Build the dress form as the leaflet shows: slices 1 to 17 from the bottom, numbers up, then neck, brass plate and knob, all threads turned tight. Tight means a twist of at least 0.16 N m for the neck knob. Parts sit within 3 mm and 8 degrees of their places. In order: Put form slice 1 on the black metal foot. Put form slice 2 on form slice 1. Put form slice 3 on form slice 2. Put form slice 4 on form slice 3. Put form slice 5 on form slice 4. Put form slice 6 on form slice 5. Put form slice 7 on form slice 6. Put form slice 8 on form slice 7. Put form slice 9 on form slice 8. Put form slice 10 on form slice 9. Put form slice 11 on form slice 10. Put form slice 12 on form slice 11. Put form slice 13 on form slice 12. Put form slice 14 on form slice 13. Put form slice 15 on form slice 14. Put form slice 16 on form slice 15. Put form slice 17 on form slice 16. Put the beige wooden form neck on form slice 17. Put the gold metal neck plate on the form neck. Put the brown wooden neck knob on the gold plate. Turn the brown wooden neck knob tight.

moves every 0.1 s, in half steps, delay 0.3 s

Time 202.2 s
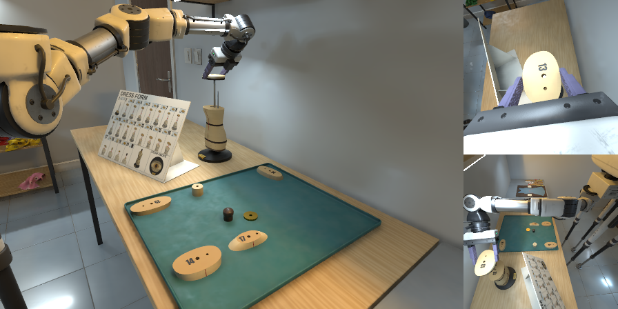C522 R482530519454570554575499566072e436493434

hold
hold
hold
R502512500
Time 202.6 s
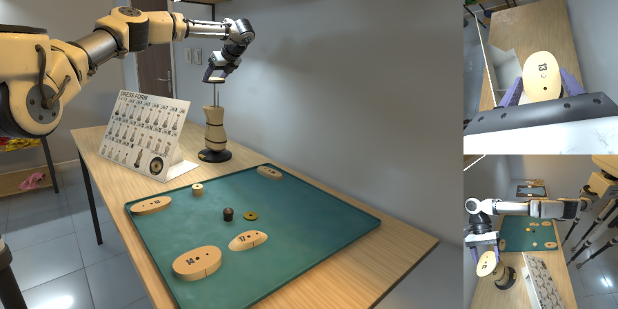C522 R482532519454570554575499566072e436494434

R502526500
R500540500
R500548500
R500560500
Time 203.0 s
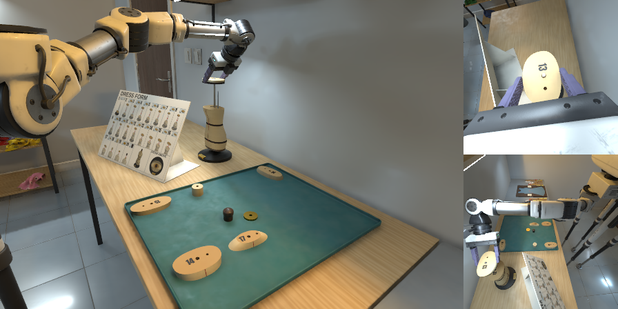C522 R482534519454570554575499566072e435495435

R500566500e499524508
R500564500
R500554500
R498542498
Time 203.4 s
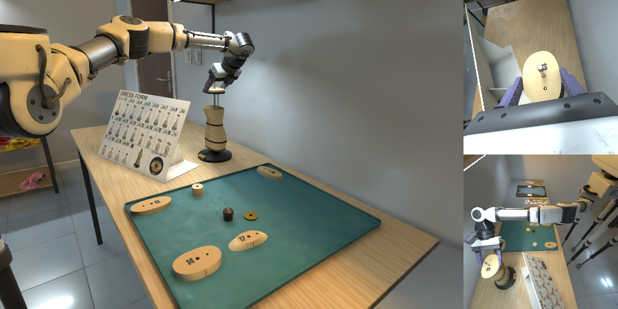C522 R482545519454570554575499566072e435500436

R500528500
R500514500
hold
hold
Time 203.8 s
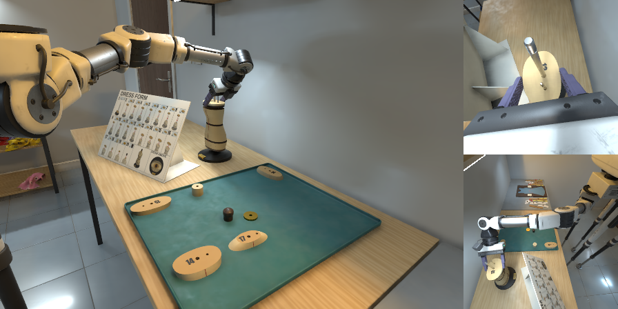C522 R482556519454570554575499566072e434504438

R500502500498500500517
hold
hold
hold
hold
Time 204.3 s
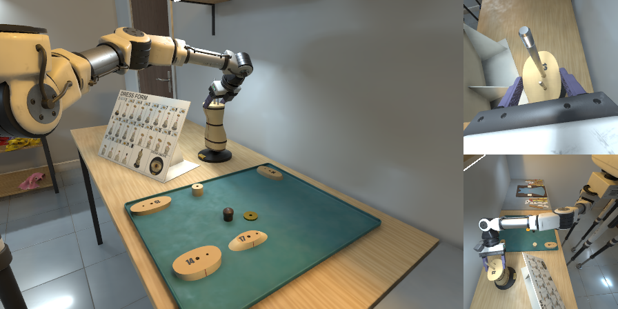C522 R482557519454570554575499566072e434505438

hold
R502498498
R509496489
R519494479
R535494456500498498500
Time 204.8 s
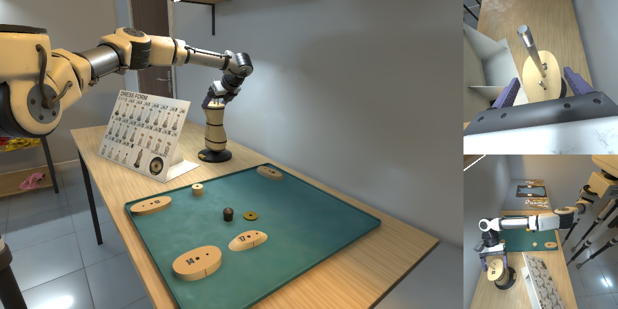C522 R482557519454570554575499566089e434505438

R550496433498494498468e523488490
R560504408494488494500e533490490
R561518390489480489500e534500492
R556534380485472485500
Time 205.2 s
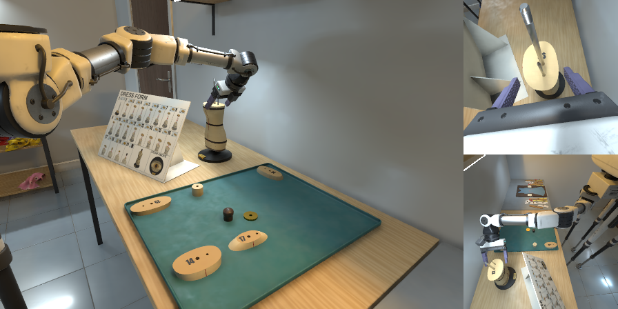C522 R489556510454571552574499567089e437503437

R550546376483468481500e524522498
R548554375483466479500e518510497
R544556373484462477500e510514499
R540560371486460475500e500528506
